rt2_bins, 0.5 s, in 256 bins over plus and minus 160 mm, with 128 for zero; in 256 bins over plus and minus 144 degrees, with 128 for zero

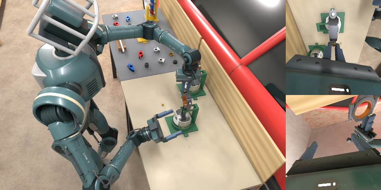R 487 -70 236, 88 30 37, -33 94 2, 110. L 535 119 257, -1 -1 -100, -100 -8 1, 13. Base. Camera 392 -715 1170, -5 65 -76, 100 9 0

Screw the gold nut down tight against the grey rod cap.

0 128 128 128 128 128 128 0 126 127 128 129 128 161 191 128 128 128
